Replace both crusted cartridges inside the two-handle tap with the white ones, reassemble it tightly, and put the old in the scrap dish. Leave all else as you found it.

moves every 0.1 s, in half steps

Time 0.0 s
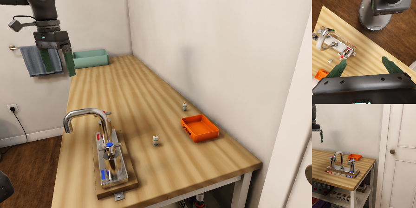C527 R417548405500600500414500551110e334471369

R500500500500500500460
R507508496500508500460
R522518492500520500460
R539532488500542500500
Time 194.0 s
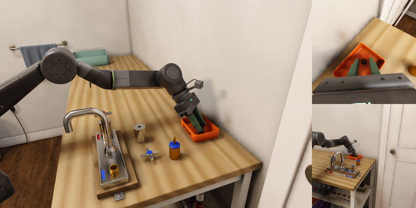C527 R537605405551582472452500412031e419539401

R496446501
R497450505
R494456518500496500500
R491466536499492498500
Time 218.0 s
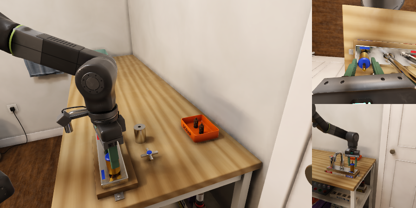C527 R465594351499600501442499582043e386488365

R497498500499388498500
R497498500500388497500
R498500501502388499500
R498500501500388500500
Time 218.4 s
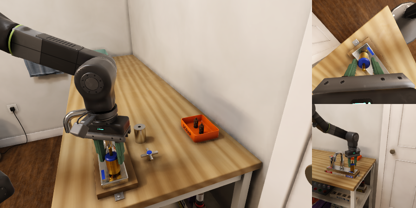C527 R465594351500600501401500511043e386488365

R499498498499388498500
R497498500499386498500
R497498500500386500500
R498500501500394500500
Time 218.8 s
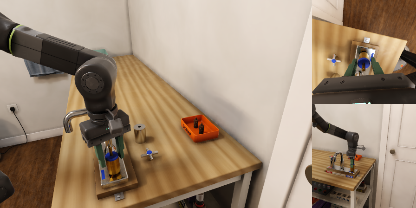C527 R465594351500600501426500433043e386488365

R500500500500420500500
R498498501500450500460
R498498501502476499460
R497498500502492499460
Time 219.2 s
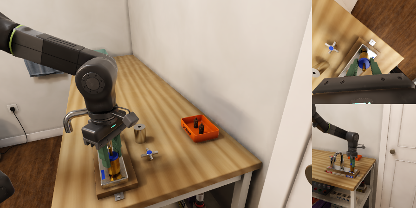C527 R465594351500600501452501412034e386488365

R497498500500500500465
hold
hold
R497500500500548500500
R497500500500598500500
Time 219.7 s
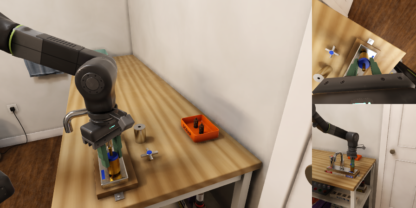C527 R465594351500600501432501427034e386488365

R497500500500616500500
R497500500498616501500
R497500500498616501500
R498500501500616500500
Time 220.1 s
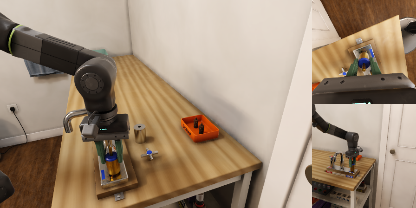C527 R465594351500600500400500505034e386488365

R498500501501616502500
R498500501501616502500
R498500501501616502500
R498500501501616502500
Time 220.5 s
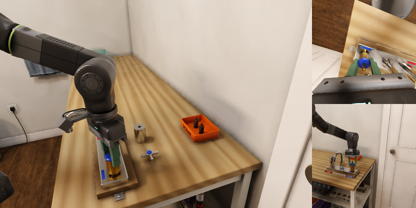C527 R465594351501600500440500580034e386488365

R498500501501616502500
R498500501501616502500
R498500501501616502500
R500500500503616500500
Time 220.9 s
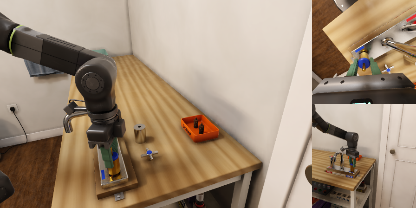C527 R465594351500600500523500597034e386488365

R500500500503616500500
R500500500503616500500
R500500500502616499500
R500500500502616499500
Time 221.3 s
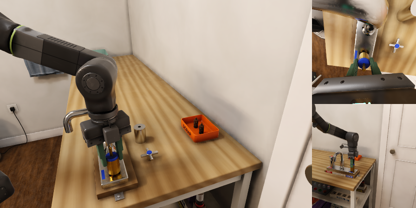C527 R465594351499600500589500545034e386489365

R499500498502616499500
R499500498500616500500
R499500498500616500500
R499500498500608500510
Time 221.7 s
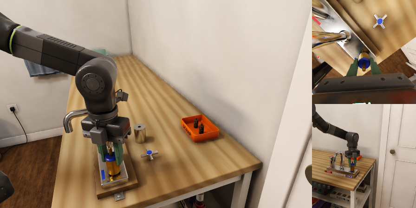C527 R465594351500600500592500461034e386489365

R497500500500568500509
hold
hold
hold
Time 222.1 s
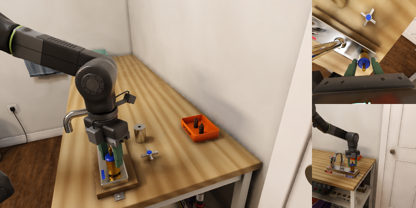C527 R465595351500600501583501444043e386489365

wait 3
R500498500
R500498500500492500500
R497498500500454500500
R497498500500412500500
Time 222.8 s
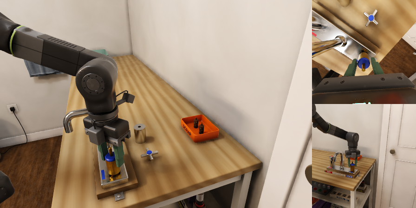C527 R465594351500600501590501457043e386489365

R498498501500392497500
R498498501500388497500
R497498500500388500500
R497498500500388500500
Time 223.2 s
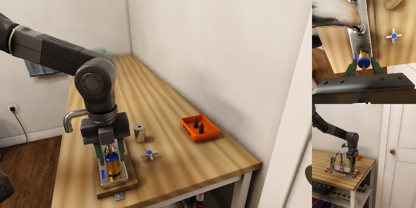C527 R465594351500600501593500537043e386488365

R498500501500386500500
R498498501499386498500
R498498501499388498500
R497498500500388500500
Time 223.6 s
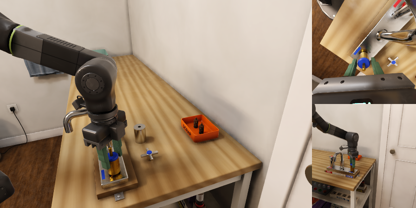C527 R465594351500600500533500594043e386488365

R497500500500388500500
R499500498500388500500
R498498501500388500500
R498498501500388500500
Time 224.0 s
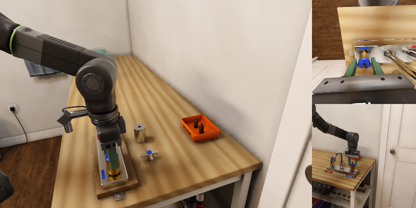C527 R465594351499600501451499587043e386489365

R498498501500388497500
R497498500500388497500
R497498500500388500500
R497498500500386500500
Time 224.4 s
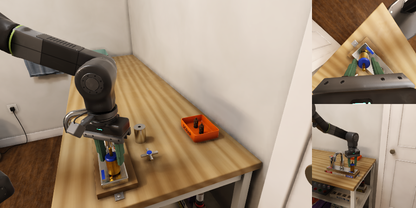C527 R465594351500600501402499521043e386488365

R500500500499386498500
R498498501499388498500
R498498501500388500500
R497498500502394499500
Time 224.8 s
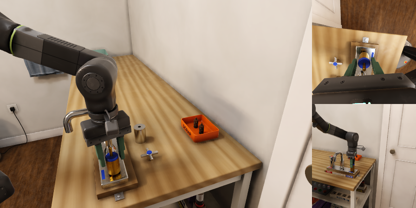C527 R465594351500600500420500440043e386489365

R497500500502420499500
R497498500500450500460
R500498500500476500460
R498498501499492498460
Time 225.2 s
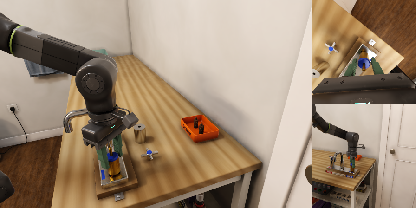C527 R465594351499600501452500412039e386489365

R497498500499500498461
hold
hold
R498498501500500500500
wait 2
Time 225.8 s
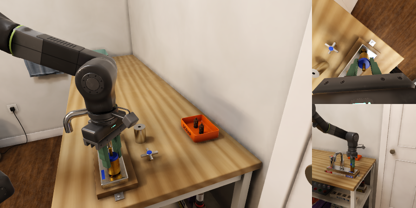C527 R465594351500600500452500412034e386488365

R498498501500548500500
R498500501500598500500
R498500501501614502500
R498500501501616502500
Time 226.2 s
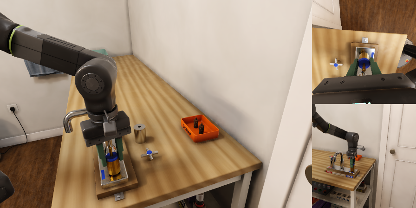C527 R465594351500600501407500462034e386488365

R498500501500616500500
R498500501500616500500
R498500501501616502500
R498500501501616502500
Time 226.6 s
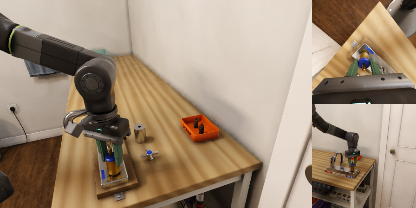C527 R465594351500600500412500547034e386488365

R498500501501616502500
R498500501501616502500
R498500501501616502500
R498500501501616502500
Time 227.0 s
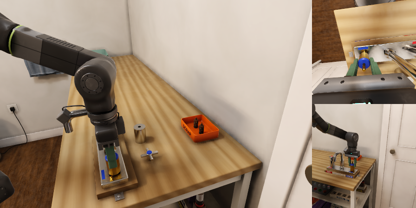C527 R465594351500600500479500598034e386488365

R498500501501616502500
R500500500501616502500
R500500500503616500500
R500500500502616499500
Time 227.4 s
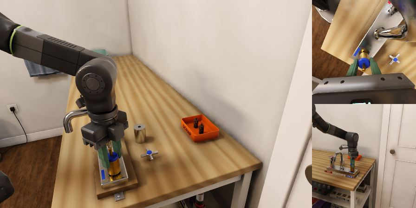C527 R465594351500600500562500579034e386489365

R500500500502616499500
R500500500502616499500
R500500500502616499500
R500500500502616499500
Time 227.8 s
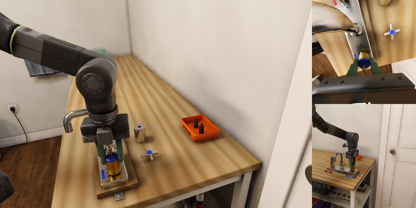C527 R465595351500600500600500503034e386489365

R499500498500616500500
R499500498500608500510
R499500498500568500509
R497498500500524500500
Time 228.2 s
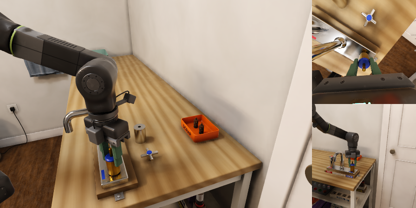C527 R465595351500600500583500444034e386489365

hold
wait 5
R498500501
hold
hold
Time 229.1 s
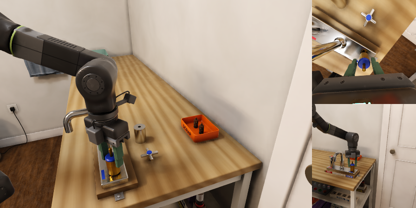C527 R465595351500600500583501444043e386489365

hold
R498500501500454500500
R498500501500406500500
R497498500502388499500
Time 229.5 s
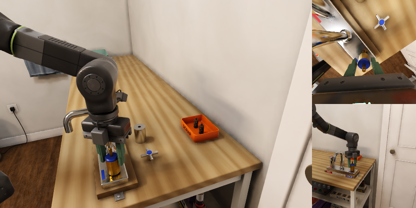C527 R465595351499600500599501485043e387489365

R499498498502388499500
R499498498499388498500
R498498501499388498500
R497498503500388500500
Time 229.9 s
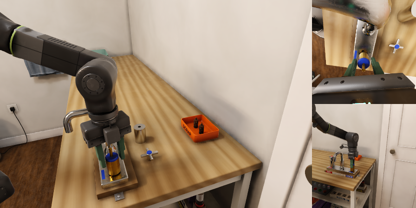C527 R465595351500600500577500564043e386489365

R497498500500388500500
R499500498500388500500
R497498500500388500500
R498498501500386500500
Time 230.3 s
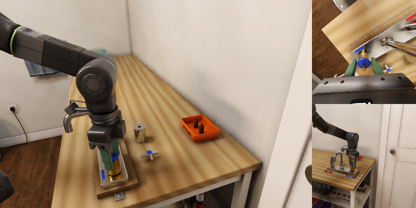C527 R465595351499600500502500600043e387489365

R498498501502386499500
R497500500502388499500
R499500498499388498500
R498498501499388498500
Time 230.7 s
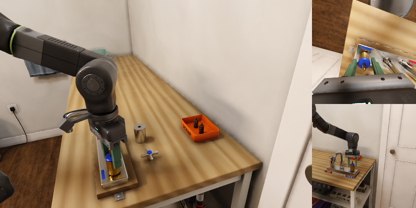C527 R465595351500600500426500568043e387489365

R498498501500388500500
R497498500500388500500
R497498500500388497500
R497498500500388497500
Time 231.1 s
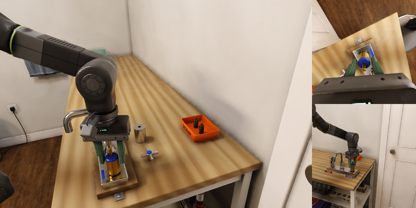C527 R465595351500600501401500490043e386489365

R497498500500388500500
R500500500500388500500
R500500500500392500500
R497498500499418498500
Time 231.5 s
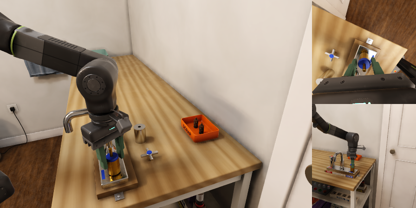C527 R465595351499600500439500421043e387489365

R498498501500450497460
R498498501502476499460
R497498500500494500460
hold
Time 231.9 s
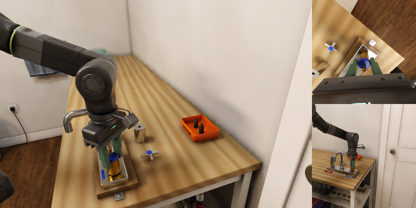C527 R465595351500600500452500412035e386489365

R497498500500500500463
R498498501
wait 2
R498498501500546500500
R498498501500594500500
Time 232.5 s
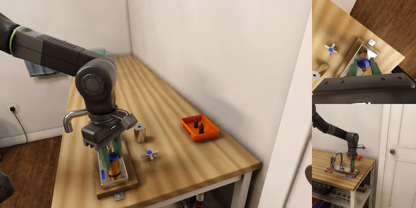C527 R465595351500600500441500420034e386489365

R498498501500610500500
R498498501501610502500
R498498501501610502500
R498498501501610502500
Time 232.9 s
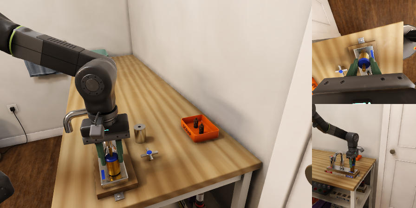C527 R465595351500600500401500490034e386489365

R498498501501612502500
R498498501501612502500
R498498501501610502500
R500498503501610502500
